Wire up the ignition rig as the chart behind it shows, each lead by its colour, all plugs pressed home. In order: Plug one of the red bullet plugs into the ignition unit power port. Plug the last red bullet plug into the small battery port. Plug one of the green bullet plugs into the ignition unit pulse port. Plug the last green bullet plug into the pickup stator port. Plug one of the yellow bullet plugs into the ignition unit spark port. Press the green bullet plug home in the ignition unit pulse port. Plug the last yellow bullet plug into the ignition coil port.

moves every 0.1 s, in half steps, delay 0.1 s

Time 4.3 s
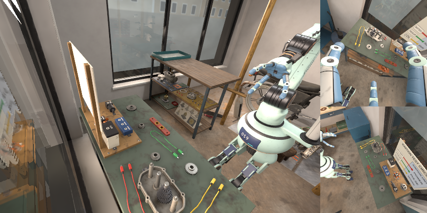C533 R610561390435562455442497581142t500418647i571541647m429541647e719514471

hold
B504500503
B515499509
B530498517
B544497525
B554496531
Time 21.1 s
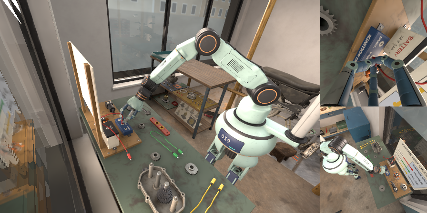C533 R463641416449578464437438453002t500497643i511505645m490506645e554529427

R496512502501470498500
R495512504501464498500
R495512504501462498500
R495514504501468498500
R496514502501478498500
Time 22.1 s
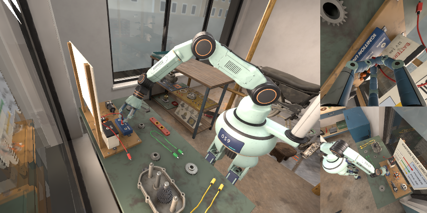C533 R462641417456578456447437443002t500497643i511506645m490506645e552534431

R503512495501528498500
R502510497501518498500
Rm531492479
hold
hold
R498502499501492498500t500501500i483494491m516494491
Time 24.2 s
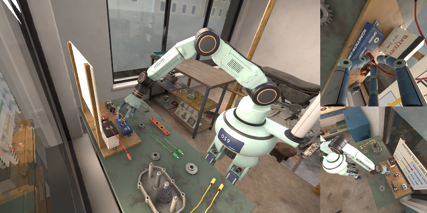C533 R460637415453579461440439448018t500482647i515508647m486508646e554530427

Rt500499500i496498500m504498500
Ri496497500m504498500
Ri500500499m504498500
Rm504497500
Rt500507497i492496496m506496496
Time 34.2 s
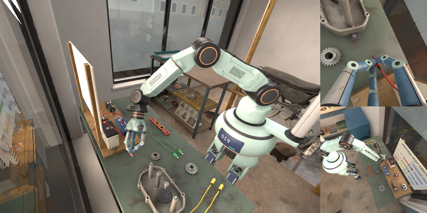C533 R482645368494579439403509521002t500498644i512506646m489504645e549537410

hold
Ri482493489
R500498500m518496490
R499480502501498503500
R495458504504496505500
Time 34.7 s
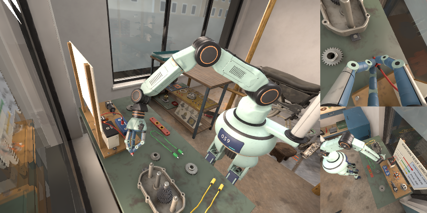C533 R482645369494579439402509520002t500498644i512506646m490504645e550536410

R484430511514488513500
R474410520524480523500
R461404528531474530500t500504498
R454418536534472534500i481493489m519497490
R447430539535472535500
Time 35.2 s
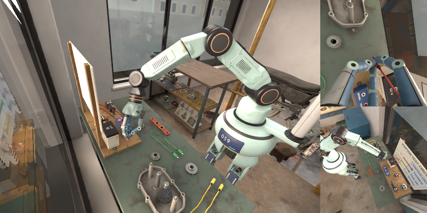C533 R475624374487587452401487504002t500498644i512505646m490504645e557525409

R445440539534474536500
R439450541536474537500
R436466539534474536500
R436496530530478532500i481493488m519497489
R444528521524484526500t500504498
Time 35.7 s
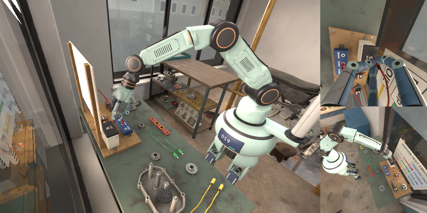C533 R458611385466590474413459471002t500498644i512505646m490504645e560520408

R463538508516490516500
R481532501507496509500t500503498
R494518499
R500508500m520497489
hold
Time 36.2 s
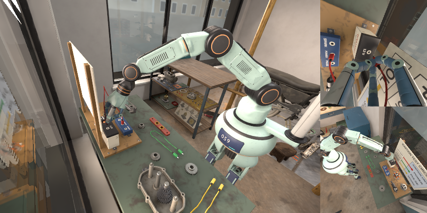C533 R451617387458589480420454462002t500497644i512505645m490504645e556526407

hold
hold
hold
R501510503502500501500t500503499i480494488
R500518504
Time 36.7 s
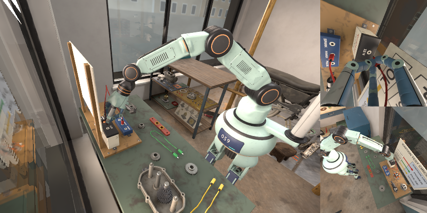C533 R451618387458588480420453462002t500497644i512505645m490504645e556526407

R500522504502500501500
R499518502
R500514500
R500510500t500502499
R500508500
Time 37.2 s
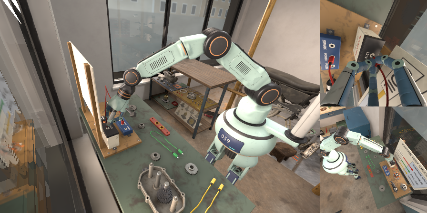C533 R451623387457588481420453462002t500497644i512505645m490504645e555527407

R500508500
R500506500
R500506500
hold
hold
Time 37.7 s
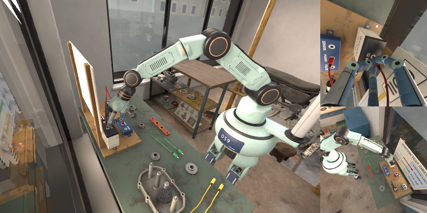C533 R451624388457588481420453462002t500497644i512505645m490504645e555528407

Rt500501499
hold
R500504500500498500500t500504498i476492485m524495486
R499508502500492500500t500508496i472490480m528493481
R499510502500484500500t500508495i471489479m528492480
R498512503500474500500m529492480
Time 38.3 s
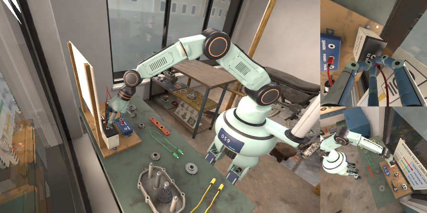C533 R451624388457588480422453459001t500498644i512505645m490504645e555528407

R497514505500468500500t500507496i472490480
R497514505499468497500m528493481
R496512502499476497500t500506497
R498514499501500498500
R502514497500522500500t500513491i476487483m524488483
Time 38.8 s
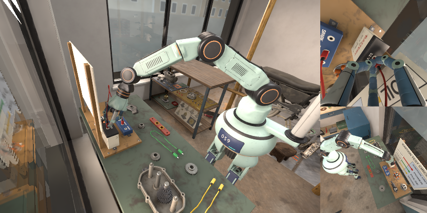C533 R451625389463588470434453442001t500498643i512506645m490504645e552532411

R503514495500532500500
R501516494501534498500
R500512493501534498500
R501508494501526498500i477489484
R498508499501502498500
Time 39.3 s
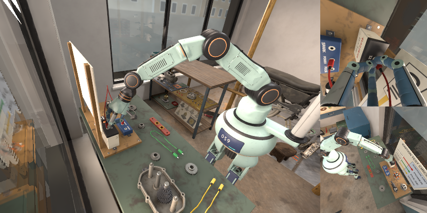C533 R452626388456588482420453463000t500501641i510503644m490501644e554529407

R496510502501478498500
R495508504498466499500
R495506504498468499500t500496502i495499498m507502498
R497506501500490500500t500504498i486494492m516497491
R499504497500514500500t500511493i478489485m524492484
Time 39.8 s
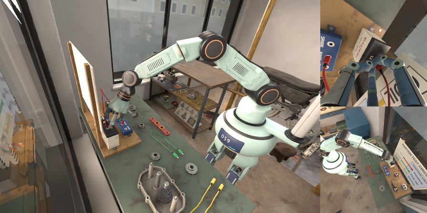C533 R451627388461588474428453449000t500500642i510504644m489500645e553531409

R499502497500516500500m525491483
hold
R497502501500502500500
hold
Rt500510493m523491484
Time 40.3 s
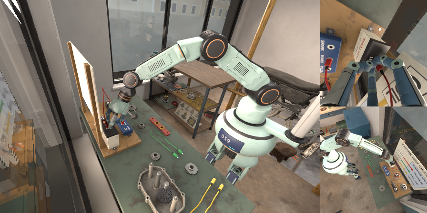C533 R452627388459588477424453455000t500501641i510503644m490500644e553530408

R497500501t500503497i484493490m516494489
R497498498t500490502i497501498m503502498
Rt500481505i506506502m493508502
R498498499t500481505i507507502m494511502
R500496500499502502500
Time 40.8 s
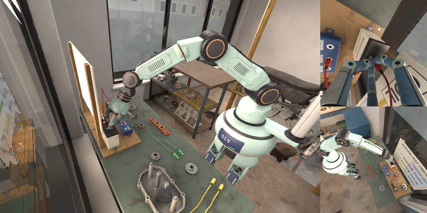C533 R451627388459588477424453455008t500490644i512505645m487502645e553530408

R502494501497504505500t500491503i504504502
R500488500496508511500t500492503i501501501m499502501
R497482498495510513500t500493503
R493480496493508512500
R491482495493508512500t500501500
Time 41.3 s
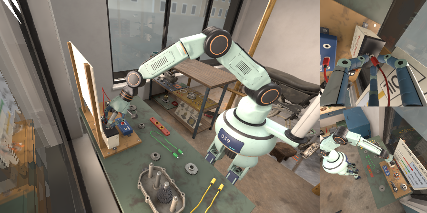C533 R450623387450584477426445461025t500478647i517510647m483510647e556526408

R493492496495506509500
R495498497t500503499
R498500499501500503500
hold
hold
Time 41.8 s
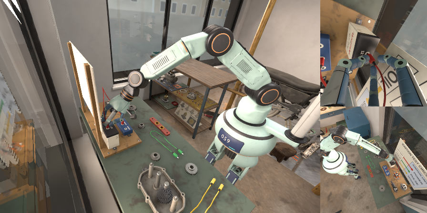C533 R449621386445580476428440465023t500480647i517510647m483510647e557525408

hold
R497500501498500499500t500505500i496497500m505497500
R496500502
Rt500505500i495497500m505497500
Rt500499500i495498500m505497500
Ri495498500m505497500
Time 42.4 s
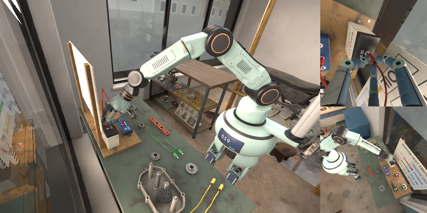C533 R449621387445580475428440466015t500484647i513507647m487508647e557525408

R501502498i495497500m505497500
Ri499500499m505497499
R503504499t500508497i492496495m508495495
R503506499
R503508499
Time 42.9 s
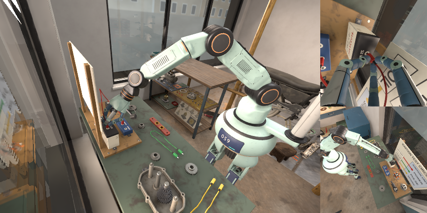C533 R449621387445580475428440466010t500483647i510506647m491506648e557525408

R504512500i493495496
R504516500
R506518501
R506522501
R506522501
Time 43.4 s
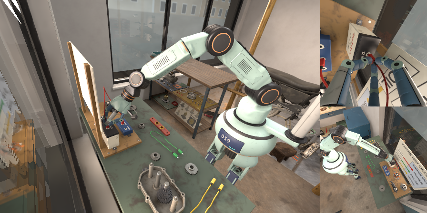C533 R450622387445580476428439466008t500488645i509508646m491508647e557524408

R506522501499500497500
Ri493494496
R504514500
R503514499i493493496m508492495
R500514500
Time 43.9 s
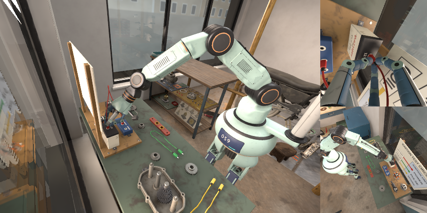C533 R451623387444579475428439466008t500489645i509509646m491509647e557524408

hold
hold
R498504499m507492496
R496496500i495495497m506494497
R497496501i498499499m502499499
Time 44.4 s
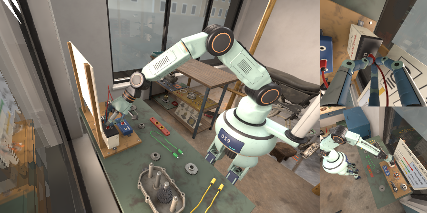C533 R450623387445579475428439466007t500489645i509508646m491508647e557524408

Rt500500499i501503500m499503500
Rt500498499i502504500m497504500
Rt500497500i503503500m497503500
Ri502502500m497502500
Ri503501500m496501500
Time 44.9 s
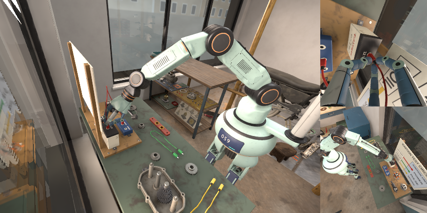C533 R450622387445580475428440466013t500487644i511510646m489509647e557524408

R502498501t500498501i502499500m497500500
R502496501i502499500m497499500
R503496499t500498501
R504496500i501499500
R508490502t500499501
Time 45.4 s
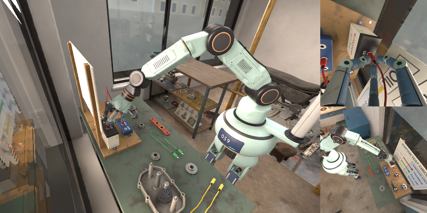C533 R450622387445580475428440466018t500484646i514509646m485509647e557524409

R513486505t500497501i502500500m498501500
R523476509498502496500i502501500
R537468512494504490500
R556466514484512477500m499500500
R577470515476520463500
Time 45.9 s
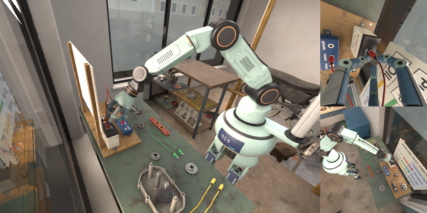C533 R456616389447581474425442468023t500481647i516509646m483510647e562518410

R581482512472522456500
R575496507473522454500
R569506505477524452500
R565512503480526451500
R562516501483526450500
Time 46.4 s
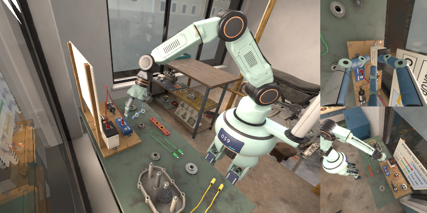C533 R476613392474589463404471497023t500481647i517510647m483510647e567511414

R562518501484526449500
R561522499486526448500
R559524498489526447500
R559526498491524448500
R558528497494524448500
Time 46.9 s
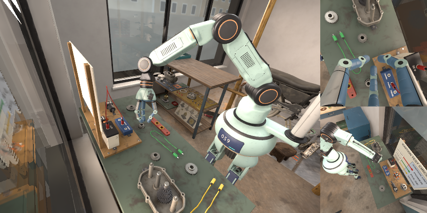C533 R494618391505589454404517523023t500481647i517510647m483510647e564515417

R557530494496524447500
R558534492498524448500
R562542490501522447500
R562548485503520448500
R555554481504518454500
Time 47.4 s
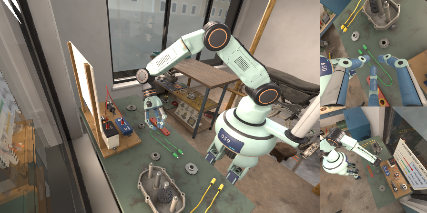C533 R511626390535577447431559542023t500481647i517510647m483510647e557523418

R547556479504514461500
R533546480503508474500
R517530487
R509514493
R504506498500500500500
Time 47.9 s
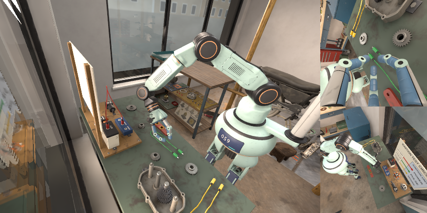C533 R522638385550567445456574550023t500481647i517510647m483510647e551533417

hold
hold
R511514490
R520530477499502502500
R527538470
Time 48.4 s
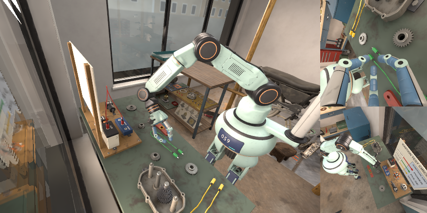C533 R524640384550567445456574550023t500481647i517510647m483510647e551534416

R530542469499502502500
R526536471
R521530475
R516524481
R510520487t500506500i496498500m505497500
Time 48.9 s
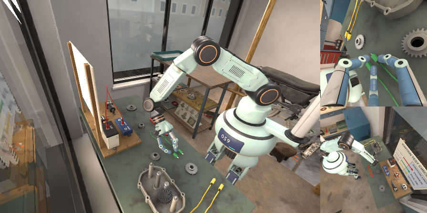C533 R531650376549567444456574550023t500481647i517510647m483510647e550536412

R507514492
R502508497t500506500i496497500
R500504500t500506500i496498500m505498500
R500504500t500506500i498500501m501501500
Rt500506500i500502500
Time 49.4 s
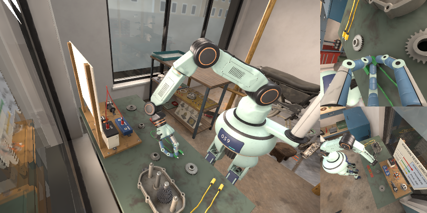C533 R532653374549567444456574550011t500488647i513506646m487505647e549538411

Rt500506500
Rt500503498i494499498m507499498
Rt500508495i487495494m513495494
R500500500t500504496i491496496m510496496
R500492500t500505497i491497496
R500482500t500505497i490496495m511496495
